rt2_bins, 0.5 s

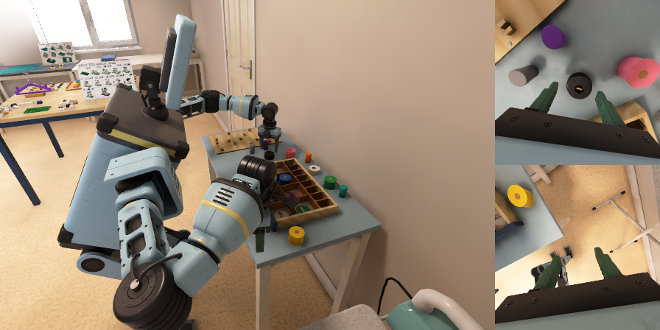R 362 -399 184, 1 -1 -100, -18 -98 0, 63. L 631 278 49, 0 0 -100, 74 -68 0, 71. Base. Camera 222 -852 720, 21 81 -54, 97 -26 -2

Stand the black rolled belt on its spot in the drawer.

0 128 128 128 128 128 128 109 128 127 121 128 128 128 90 128 128 128
